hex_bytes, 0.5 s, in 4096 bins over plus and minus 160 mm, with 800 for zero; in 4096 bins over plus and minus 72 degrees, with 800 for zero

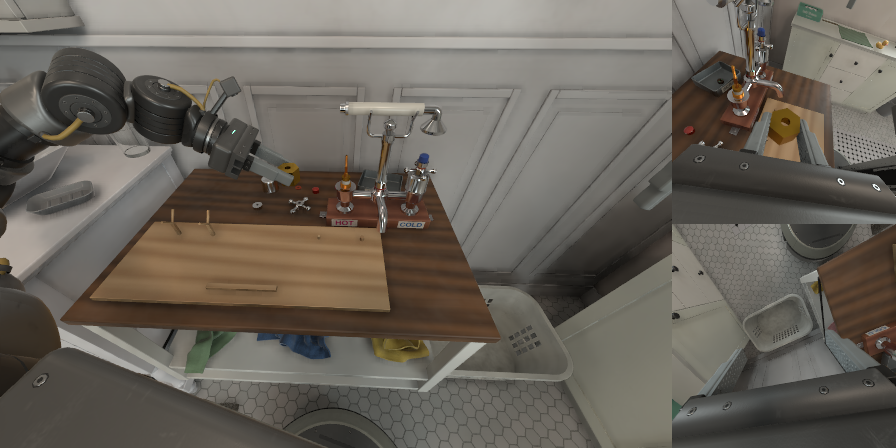R 462 188 225, 0 100 0, -96 0 28, 110. L -93 240 388, 84 54 3, 4 -1 -100, 36. Base. Head 16 44. Camera 459, 0 70 72, 100 0 0

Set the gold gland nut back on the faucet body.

8008008008008008000009886359B38E3809779D13800800800800800
